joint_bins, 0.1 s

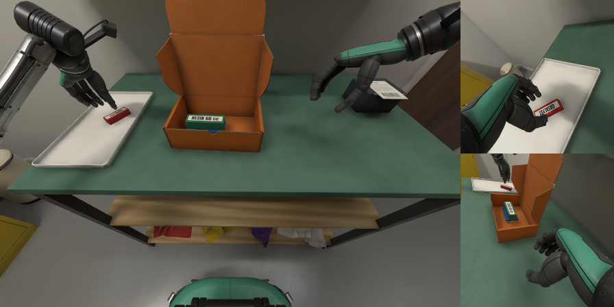R joints 88 66 -50 96 113 -77 -9, 542 -228 950, -20 30 -93, 71 70 7, 45, tips 15 17 124, 21 77 125, 4 76 125, -12 77 122, -28 80 109. L joints 75 48 -34 92 30 -105 72, 642 379 885, 8 -7 -99, -55 -83 1, 38, tips 15 -20 125, 21 -74 125, 4 -74 125, -13 -74 122, -27 -76 109. Torso joints 122. Base. Head 0 33. Camera 216 0 1147, 64 0 -77, 0 -100 0

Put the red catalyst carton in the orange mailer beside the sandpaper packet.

128 128 128 128 128 128 128 119 128 128 128 128 128 128 128 128 128 128 128 128 128 128 128 127 128 128 128 128 129 129 102 128 128 128 128 128 128 128 128 128 128 128 128 128 128 128 128 128 128 128 128 128
